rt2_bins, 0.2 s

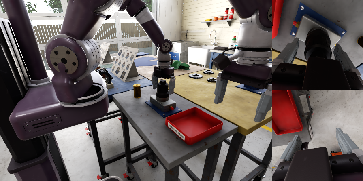R 424 -402 203, 0 0 -100, 0 -100 0, 94. L 467 -21 110, 0 0 -100, -30 95 1, 94. Base. Camera 40 -572 407, 40 82 -40, 89 -45 -5

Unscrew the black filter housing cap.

0 128 128 128 128 128 128 0 128 129 127 128 128 117 65 128 128 128
